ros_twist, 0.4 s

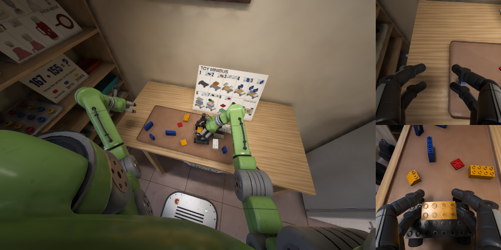R 507 64 64, -6 63 -78, 99 11 1, 46, tips 18 -31 147, 18 31 146, -18 37 146, -18 -36 146. L 488 477 172, 58 3 -82, 4 -100 0, 45, tips 18 31 147, 18 -30 147, -18 -30 147, -18 30 147. Base. Head 15 56. Camera 99 20 715, 55 15 -82, 26 -96 0

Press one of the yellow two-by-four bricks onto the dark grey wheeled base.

right_twist: {linear: {x: 0.005, y: -0.001, z: 0.021}, angular: {x: 0.00, y: 0.00, z: 0.00}}
right_gripper: {position: 0.083}
right_thumb: {thumb_x: 0.000, thumb_y: -0.053, thumb_z: 0.001}
right_index: {index_x: 0.000, index_y: 0.050, index_z: 0.000}
right_middle: {middle_x: 0.000, middle_y: 0.050, middle_z: 0.023}
right_ring: {ring_x: 0.000, ring_y: -0.053, ring_z: 0.020}
left_twist: {linear: {x: 0.001, y: 0.000, z: -0.001}, angular: {x: 0.00, y: 0.00, z: 0.00}}
left_gripper: {position: 0.045}
left_thumb: {thumb_x: 0.000, thumb_y: 0.000, thumb_z: 0.000}
left_index: {index_x: 0.000, index_y: 0.000, index_z: 0.000}
left_middle: {middle_x: 0.000, middle_y: 0.000, middle_z: 0.000}
left_ring: {ring_x: 0.000, ring_y: 0.000, ring_z: 0.000}
cmd_vel: {linear: {x: 0.000, y: 0.000}, angular: {z: 0.000}}
head: {pan: 0.00, tilt: 0.00}
